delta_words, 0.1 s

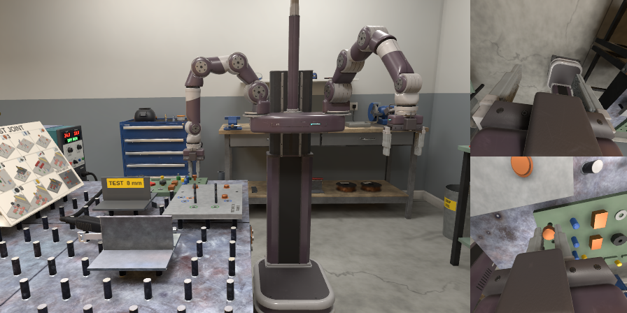R -199 377 1472, -1 100 1, -100 -1 3, 23. L 560 202 1056, 0 100 0, -100 0 3, 94. Base. Camera 481, 0 19 98, 100 2 0

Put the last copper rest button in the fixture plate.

R right 4 up 15 near 54 tipaway 0 close 11 L right 0 tipaway 0
